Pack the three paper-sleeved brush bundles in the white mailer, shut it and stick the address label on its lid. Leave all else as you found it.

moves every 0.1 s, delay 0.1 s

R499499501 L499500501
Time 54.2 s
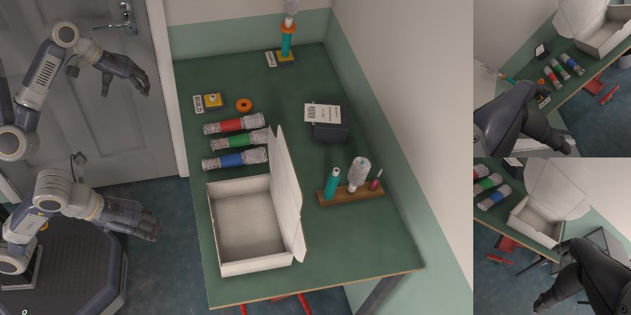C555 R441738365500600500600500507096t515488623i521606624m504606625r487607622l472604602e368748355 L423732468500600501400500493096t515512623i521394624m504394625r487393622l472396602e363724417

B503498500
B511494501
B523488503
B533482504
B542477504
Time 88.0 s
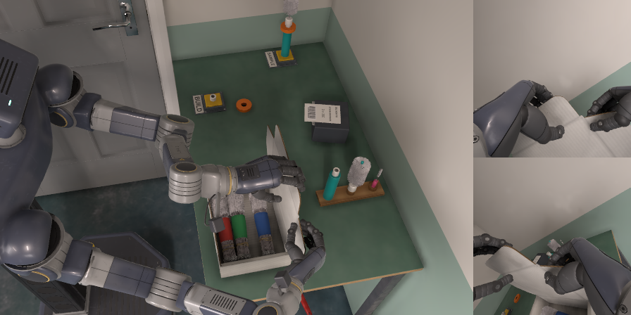C555 R538731362481517597598500519002t516540622i521555623m504558624r488561622l472564609e461762336 L527713372564576513425565486047t515484625i521422626m504422625r487421622l473417609e461730429

Rt499491503i500506502m500503501 L477510496e499507500
Rt500492503m500503501 L478513496l500504500
Rt500498501i500502500 L480516497i500502500l500505500
Rt500504500 L483519498r500502500l500505500
Rt501508499 L487522499l500505501
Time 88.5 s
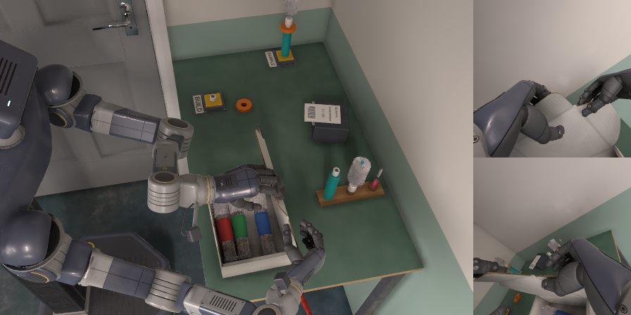C555 R537731361481517597598500519024t513522626i521561625m504561625r488561622l472564609e461762336 L518719370564576513425565486048t515484625i521421626m504421626r487421622l473419609e460735429

Rt502512498 L492525499m499502500
Rt503515497 L498528500i500504499m499503499r500503499
Rt504518496 L503529501i500506499m500505499
Rt504517496 L507529503i500507499l500499500
Rt504515496 L510526503i500507500m500508500r500503500l500498500e498509506
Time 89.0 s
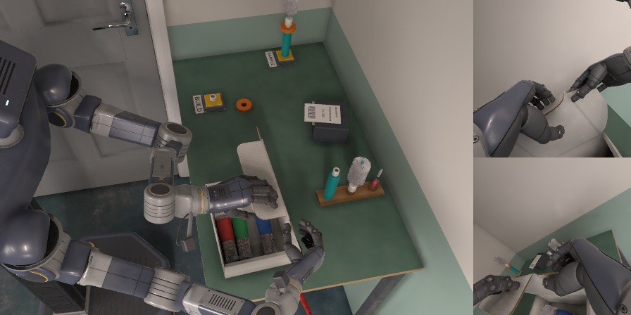C555 R537731362481517597598500519012t515533624i521561625m504561625r488561622l472564609e461763336 L517730370565575512426566486051t515484625i521421625m504415625r487423621l473422610e458743431

L509521503i500508499m500512499r500500501l500498500e499505505
Rt501502500 L506514503i500503500m500512499r500499501
Rt499494502 Li500498501
Rt498492503 Li500496501m500502500r500499500
Lm500496501
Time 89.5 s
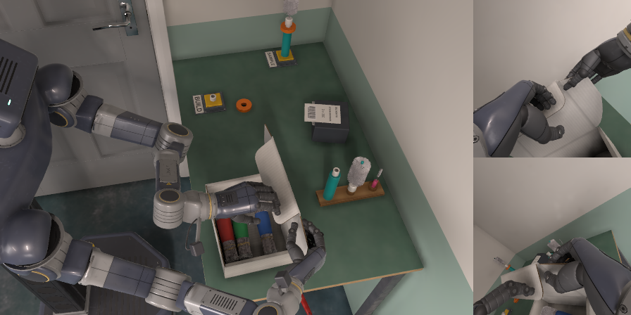C555 R538731362481517597598500519012t516535624i521561625m504562626r487562622l472564609e461762336 L519735370563576512425564486042t515484625i521425625m504428624r487423622l473421610e458744432

Rr500499499 L501500501i500497500m500495501
Li500497500
Ri500499500m500498499 Li500496500m500498500
Rt500495500i500503501m500503499r500503499l500504500 L500499501500499500500t500504500i500492500m500494500r500496500l500495500
Rt500487499i500513500m500508498r500512499l500511500 L498495501t500512500i500482500m501485501r500488500l500488499
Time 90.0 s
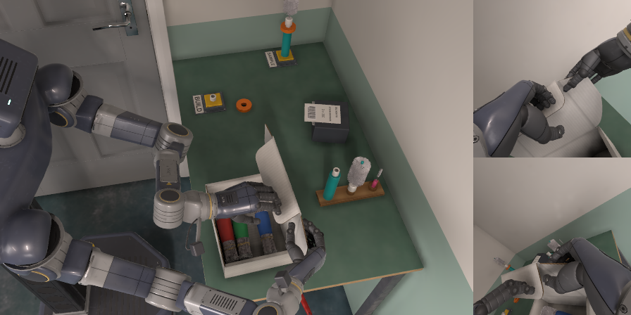C555 R538731362481517597598500519016t515532625i521563626m504563626r487564622l472564609e461762336 L520735370563577513425564485047t515484625i521422625m504423625r487421622l473419610e458744432

Rt500479500i500522500m500516499r500520499l499517501 L496488501500499500500t500519500i500475499m501475500r500483500l500484496
Rt500475500i499530498m500530498r501525500l500523499 L496478501500498500500i500479498m501475499r500485500l500488496
Rt500475500i500526498m501530498r500524500l500522497 L497470501i500494499m500481497
Ri500513499m500520499r500515500l501515496 L500465503499499501500i500503501m500492498
Ri500503501m500505501 L503463508498499501500m499505501
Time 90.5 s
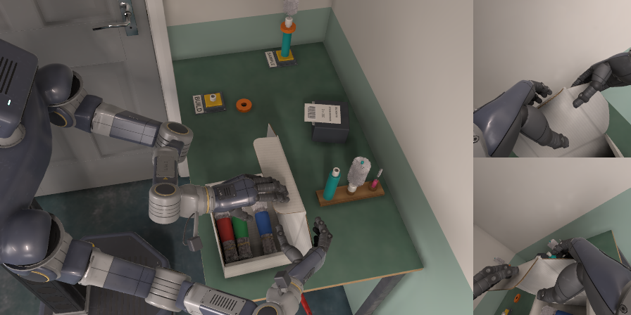C555 R538731362481517597598500519088t515497625i521599624m504601624r487597621l472597606e461762336 L519721371562577514425564483092t515503625i521401625m505393623r487402622l473404607e459737428

Rm500497502 L503469519494501500500i500503501m499509502e506486511
L502479531490503501500m500508502
Ri500499500 L500491546486504502500
L496501556482504503500m500502500
L494507562479505503500e490536550
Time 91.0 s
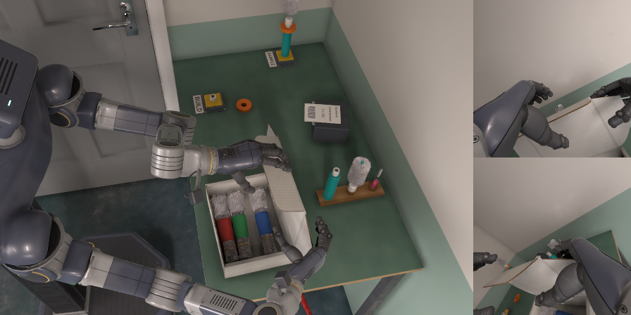C555 R538731362481517597598500519087t515496625i521597625m504597625r487598621l472598606e461762336 L519714392559580490421555473086t515503625i521402625m504402625r487402622l473404607e460741443

L494510563478506504500e483539549
L497514563477506505500e475543543
L501518560476506506500e470542535
R499500501499501499500 L506524555476505507500e468538527
R501501501498501499500 L510527549475505508500
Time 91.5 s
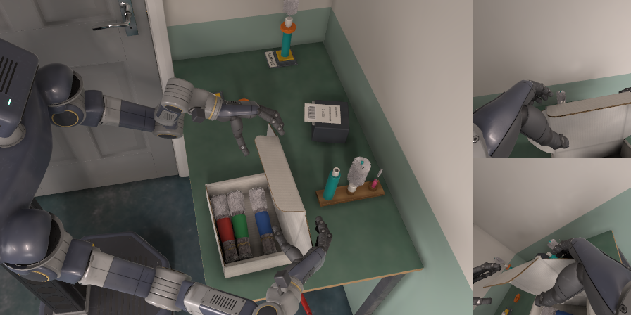C555 R538731362482518597598500518087t515496625i521597625m504597625r487598621l472598606e461762336 L520723421549574453414534463086t515503625i521402625m504403625r487402622l473404607e447762465

R502502503496502500500 L512530542474506509500
R503502503495503500500 L514530534476505509500
R504502504493504499500 L515526521479503508500
R505502505492504499500 L514520507484502506500
R505503505493504499500 L514513490490500504500
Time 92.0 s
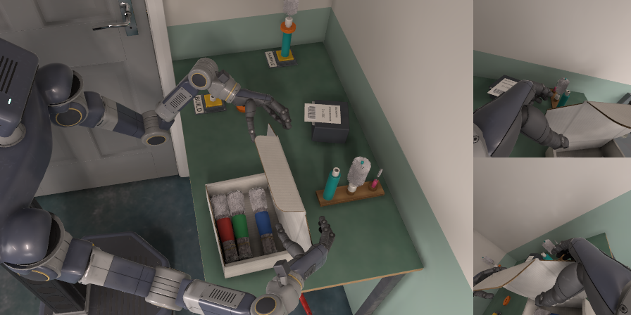C555 R541733364488529595599501512087t515496625i521597625m504597625r487598621l472598606e461762337 L528738434534552422408502462086t515503625i521402625m504403625r487402622l473404607e436773467

R505504505493504499500 L515507479494497502500
R505504505492504499500 L514502476498496501500
R505503506492504499500 L511500479500496500500
R505503506493505499500 L507499485500497500500
R505504506493505500500 L503499491500498500500
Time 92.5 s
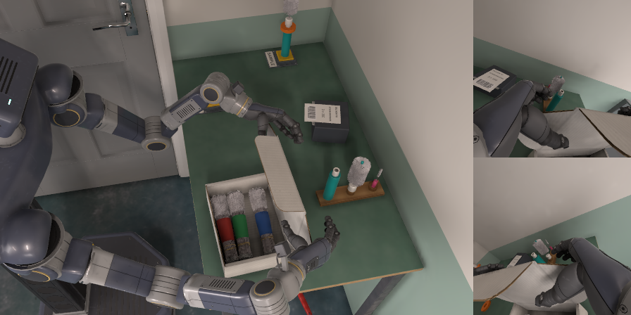C555 R545736367497542590600500504087t515496625i521597625m504597625r487598621l472598606e461762338 L534739424537550422410500457086t515503625i521402625m504403625r487402622l473404607e439772461

R505503507493504500500 L502499495500498500500
R504502508494504499500 L502499496500498500500
R503501508496506499500 L502500496500497499500
R500501507498507499500 L500499496500494499500
R497499505499509499500 L498499496500491499500
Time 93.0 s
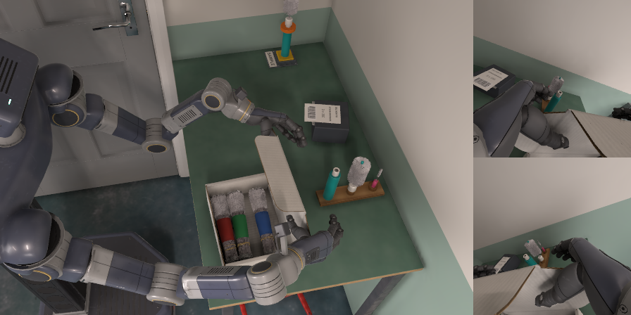C555 R547738371507550587600499493087t515496625i521597625m504597625r487598621l472598606e460764340 L536738421544550425413500450086t515503625i521402625m504403625r487402622l473404607e440772459

R494499502500511499500 L496500496501489499500
R490500500500514499500 L491501496501486499500
R486501501499516499500 L486501495502484500500
R481502505498518499500 L484502489503482500500
R478503511497519499500 L484503483503480500500e500503483
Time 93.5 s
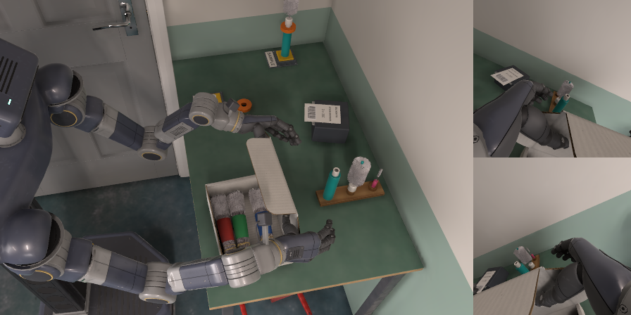C555 R542738370533551580593497464087t515496625i521597625m504597625r487598621l472598606e452773344 L531739420564551442432503427086t515504625i521402625m504403625r487402622l473404607e437776453

R478504517497521499500 L486504477503479500500
R481506518498521498500 L490507477503479499500
R482508516499517496500 L490509478503482497500
R482512512500513494500 L488512482503486495500
R479516506501508491500 L484517486503491492500
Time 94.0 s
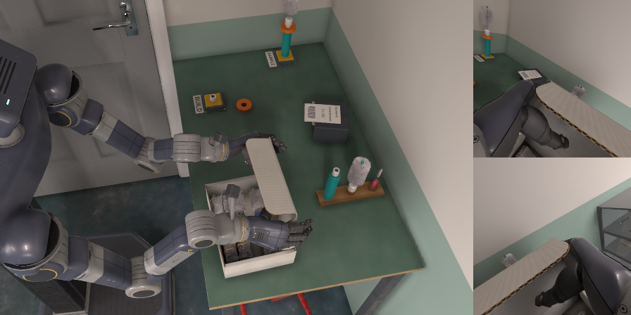C555 R532741375560548564577489437087t515496625i521598625m504597625r487598621l472598606e438783351 L524742410581549468458511410086t515504625i521402625m504403625r487402622l473404607e437777443

R477519502501503490500 L480520489504497490500
R476521499500498489500 L477519492506502489500
R477521497498494489500 L477518496507506490500
R479517495495489491500 L477514498508511493500
R480511492493484493500i500497501 L477508501510515497500
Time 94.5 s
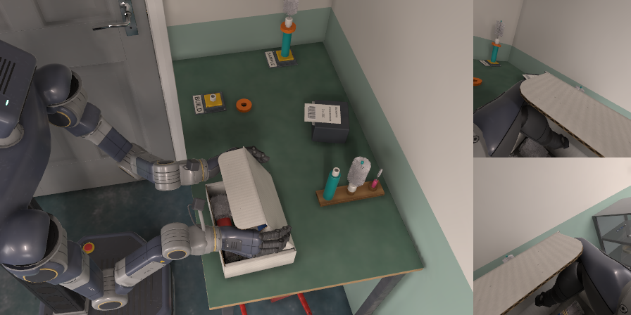C555 R520749372561539569579471446088t515496625i521599625m504597625r487598621l472598606e414793345 L512750408584540464451528417086t515504625i521402625m504403625r487402622l473404607e418788448

R483506490490481494500 L478504504512518499500
R484502488487480494500i500496501 L479501506514520500500
R487502487485479493500 L483501508516521500500
R490503488484480492500 L486503508517520500500
R494504489484481491500 L489505508518519499500
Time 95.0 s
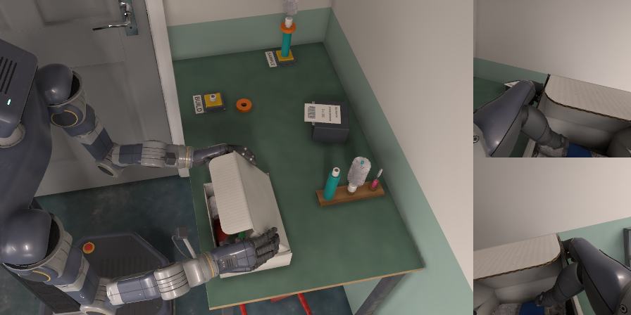C555 R513751367541551576587454483086t515496625i521597626m504597625r487598621l472598606e414793340 L503752410569551449428545447087t515504625i521402625m504401625r487402622l473404607e400793452

R496504489484481491500 L492505508519519499500
R498504490483481491500 L494504509519519499500m500502500
R500503490483481491500 L495504509519519500500i500502500e510496519
R501502491483481492500i500499500 L496503508519520500500m500503500
R501502492483482492500 L496503508518520500500
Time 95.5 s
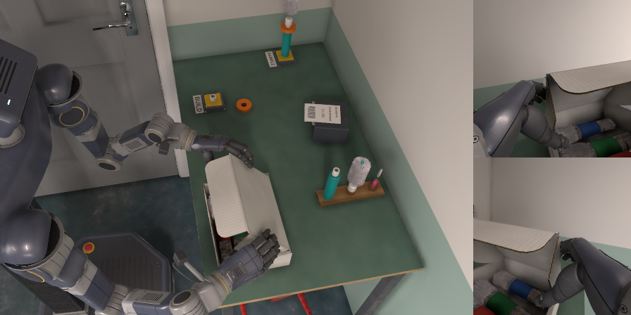C555 R512754361524568569576443530086t515496625i521597626m504597625r487598621l472598606e429788334 L500755415552569449418557494087t515504625i521401625m504401625r487402622l473404607e402792460

R502502493485484493500i500500499 L497502506516517501500
R501501495488486495500 L497501505514514501500i501504501
R501500496491490497500 L498501504510511501500m500502500
R500500497494494498500 L498501502506507501500
Ri500499501 Li500506501
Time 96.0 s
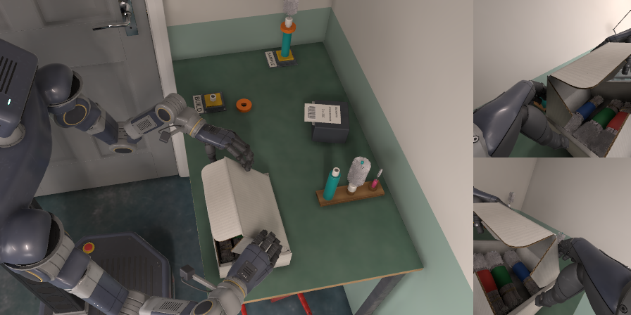C555 R513756358516580558560446558087t515496625i521597625m504597625r487598621l472598606e438782328 L499756419539580455420554526087t515504625i521400625m504404625r487402622l473404606e410787471

L499500499i500506502
Ri500499501 Li500507502
Lm500499500
R499499500t500504500m500497500r500496500l500498501 L499501499500500500500t500496500i500503501m500505500r500504500l500505502
R498495500498500500500t500507501i500497500m500498500r500494500l500496502 Lt500489500i500501500m500512500r500511500l500511503
R496490499496500500500t500516502i500492501m500496500 L499502499500500499500t500489500i501500500m500512500r500511500l499512502
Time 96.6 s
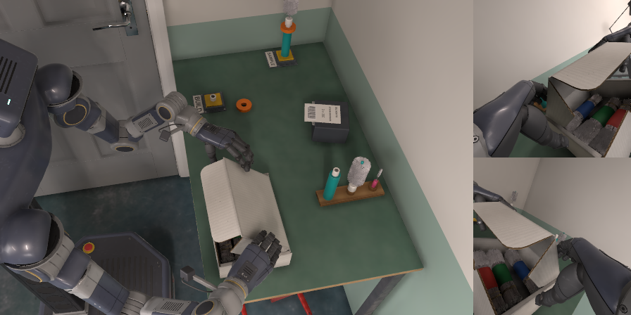C555 R512754357516581556561447559079t515501625i521595626m504595625r487594621l472595607e439782328 L499756418540580455420554527077t515496625i521402625m504408625r487410622l473413610e411787471

R490482500493500500500t501524500i500486501m500493500r500500501l500501500 L499503499501501498500t500490500i500499500m500499500r500511500l499510500
R482474503490500500500t501518500i500490501m500494500l500502499 L499503499501501498500t500490500i500499500r500510500
R473469510487498500500t500487498i500506499m500502500 L499504499501500498500t500501500i500502500m500502500r500496500l500492499
R467469517485496500500i500510498e519480486 L499504499502500497500t500494499i500508501m500506500l500488499
R466474524486496499500e516479479 L499504499502501496500t501484498i500514502m500510500
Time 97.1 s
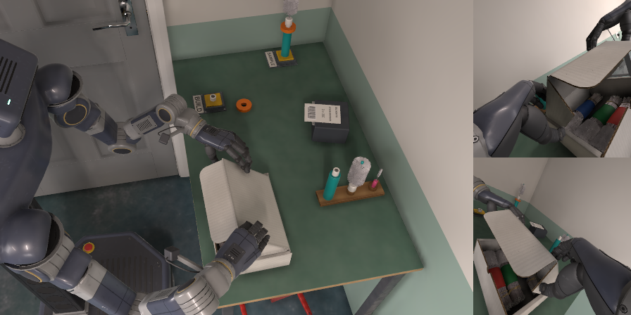C555 R500740362515592537558461572076t515503625i521594625m504593626r487595622l473594607e447774323 L499757418543579457424558529066t515486624i521403626m504408625r487412622l472410609e408788469

R469482529488496499500i500502499e513479476 L499504499502501496500t502476496i499517502m500510499
R474490531490496499500e510481480 L500504499502501497500
R480496531493497499500e507483485 L499505498502501498500t501483495i500519499m500513499r500506500l500507501
R486503525495498500500e503490489 L500505499501501498500t501488496i500517497m500512499r500510500l500511501
R491509518497498500500e499496492 L501504499501500498500t501490497i500515497m500511499r500510499l500510500
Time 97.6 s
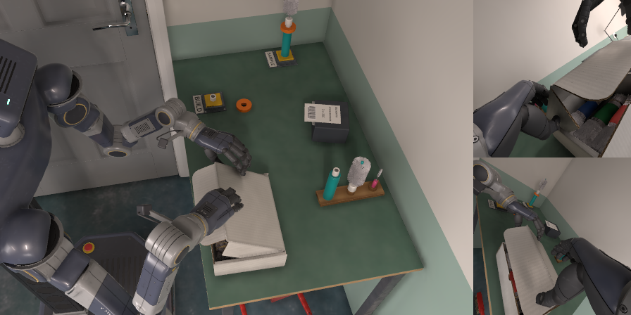C555 R489738376515596523554473580080t515499624i521594625m504594625r487595622l473594607e452765313 L500759418547578458428561532024t515461620i521420625m504424624r487418622l473418609e405789467

R497513511i500500501e495505497 L501502498501500498500t502494499i500512498m500509499r500511499l500510500
R503515506e492510502 L500500498t501501501i500507499m500506500r500509500l500508500
R509516504500500499500 L501499498t501506503i500503500m500504501r500507500l500506500
R513516503 L502498499t501508503i500500501m500502501
R515516503 L501498501t501505502i500501500m500502500r500503500l500503500
